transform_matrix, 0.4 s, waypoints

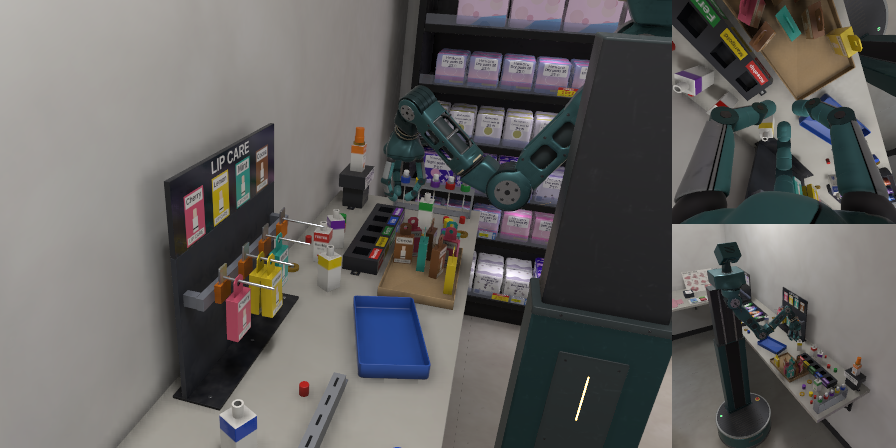R 199 420 234, -1 -1 -100, -91 -42 1, 23, tips 0 -20 152, 17 10 152, -17 10 153. Base. Camera -1055 246 708, 88 23 -41, 28 -96 5
matrix: 0.415 -0.910 -0.011 0.199 -0.910 -0.415 -0.011 0.420 0.005 0.015 -1.000 0.234; gripper: 0.023; thumb: 0.000 -0.020 0.152; index: 0.017 0.010 0.152; middle: -0.017 0.010 0.153
base: 0.000 0.000 0.000

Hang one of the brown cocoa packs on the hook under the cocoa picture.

matrix: 0.166 -0.986 -0.003 0.281 -0.986 -0.166 -0.002 0.407 0.002 0.003 -1.000 0.186; index: 0.018 0.010 0.152; middle: -0.018 0.010 0.153
